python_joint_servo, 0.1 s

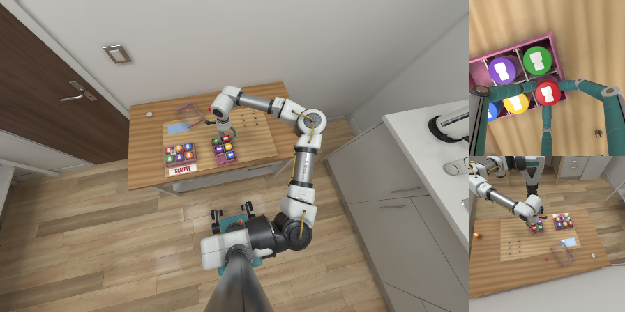R joints 117 28 -109 86 -73 83 -83, 583 -56 59, 0 0 -100, 73 -68 0, 35, tips 0 -23 199, 21 13 199, -21 12 200. Torso joints 248. Base. Camera 150 -17 895, 35 -7 -93, -21 -98 0
arm.servo_j([2.034, 0.491, -1.894, 1.492, -1.271, 1.444, -1.454])
arm.gripper.move(0.035)
arm.move_thumb(0.000, -0.023, 0.199)
arm.move_index(0.021, 0.013, 0.199)
arm.move_middle(-0.021, 0.012, 0.200)
torso.move(0.248)
base.move(0.000, 0.000, 0.000)

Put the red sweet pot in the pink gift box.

arm.servo_j([2.032, 0.491, -1.896, 1.493, -1.273, 1.440, -1.453])
arm.gripper.move(0.020)
arm.move_thumb(0.000, -0.012, 0.196)
arm.move_index(0.007, 0.006, 0.194)
arm.move_middle(-0.007, 0.004, 0.195)
